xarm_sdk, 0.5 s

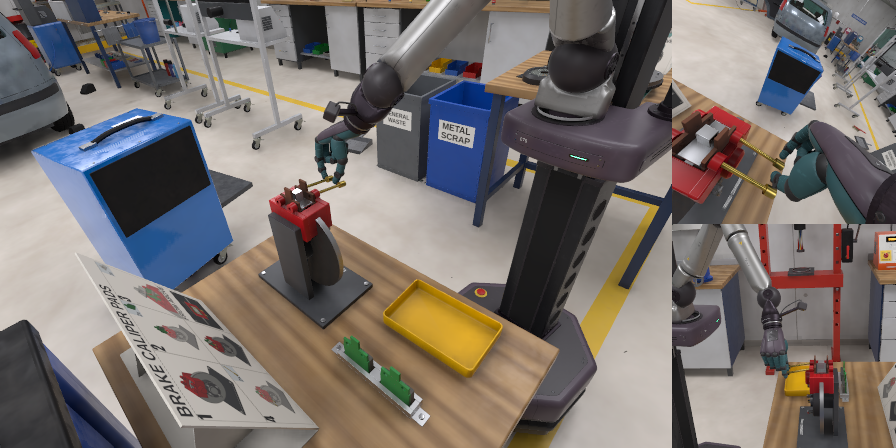R 529 -249 1037, 18 2 -98, 15 -99 0, 11, tips 17 28 124, 15 65 125, 6 44 68, -10 40 60, -22 41 55. Base. Camera 905 360 1450, -42 -68 -61, -81 58 -10
arm.set_servo_cartesian([529.4, -248.8, 1037.3, 179.8, -10.6, 8.6])
arm.set_gripper_position(95)
arm.move_thumb(16.6, 28.3, 123.9)
arm.move_index(15.5, 64.6, 125.1)
arm.move_middle(6.4, 43.5, 67.6)
arm.move_ring(-10.2, 40.5, 60.2)
arm.move_little(-22.0, 40.5, 54.5)
base.move(0.0, 0.0, 0.0)

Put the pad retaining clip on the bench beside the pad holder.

arm.set_servo_cartesian([574.3, -234.9, 1097.8, 179.8, -4.3, 9.0])
arm.set_gripper_position(115)
arm.move_thumb(15.4, 27.1, 123.9)
arm.move_index(15.3, 66.1, 125.1)
arm.move_middle(6.4, 43.3, 72.4)
arm.move_ring(-10.2, 40.0, 65.8)
arm.move_little(-22.0, 40.5, 57.5)
base.move(-0.2, 0.0, 0.0)
